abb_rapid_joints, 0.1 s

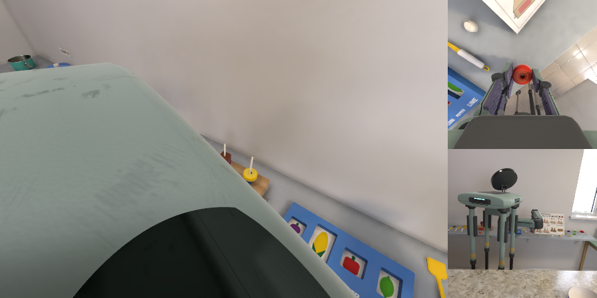R joints 101 95 -81 122 -81 95 -133, 540 -257 63, 0 0 -100, -43 -90 0, 36. Torso joints 618. Base. Camera 202 67 551, 40 59 -70, 83 -56 0
MoveAbsJ [100.6,94.9,-81.2,121.9,-81.3,94.7,-132.7], vmax, fine, tool0;
g_MoveTo 35.5;
Set_torso [618.1];
Set_base [0.0,0.0,0.0];

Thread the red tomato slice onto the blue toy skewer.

MoveAbsJ [98.2,96.3,-79.3,125.7,-78.6,95.1,-127.1], vmax, fine, tool0;
g_MoveTo 0.2;
